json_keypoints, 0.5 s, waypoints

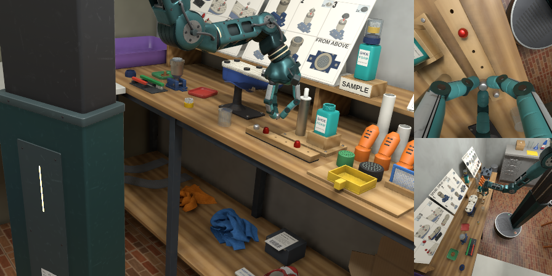R 472 -223 94, -1 0 -100, -21 98 0, 14, tips 0 -15 152, 13 8 152, -13 8 152. Base. Camera -696 -640 504, 81 44 -38, 50 -86 6
{"arm": {"points": [473.2, -223.5, 213.7, 476.1, -240.0, 93.6, 468.8, -206.6, 93.7], "thumb": [0.0, -15.4, 152.3], "index": [13.2, 7.6, 152.4], "middle": [-13.4, 7.7, 152.1]}, "base": [0.0, 0.0, 0.000]}

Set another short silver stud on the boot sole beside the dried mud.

{"arm": {"points": [485.6, -190.9, 286.3, 489.7, -199.0, 166.2, 478.7, -182.1, 166.4], "thumb": [0.0, -10.9, 150.3], "index": [7.7, 3.6, 149.4], "middle": [-7.3, 4.2, 149.6]}, "base": [-0.1, 0.0, 0.000]}
